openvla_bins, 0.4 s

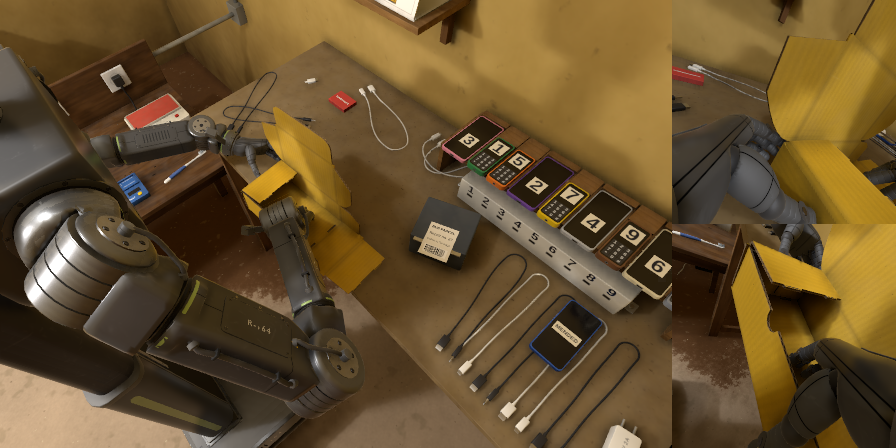R -95 31 942, 4 65 76, 9 -76 64, 81, tips 13 -8 103, 18 89 104, 4 97 102, -11 91 102, -23 88 86. L -155 -135 1012, 55 83 -11, -82 51 -25, 66, tips 12 0 105, 18 -78 106, 3 -79 106, -11 -79 102, -23 -78 90. Base. Camera 1668, -9 -54 -84

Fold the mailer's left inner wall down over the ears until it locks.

128 128 128 128 128 128 232 128 128 128 128 128 128 128 129 128 128 128 128 128 128 128 123 124 130 124 101 87 213 128 128 128 128 127 128 128 128 128 128 128 128 128 128 128 128 128 128
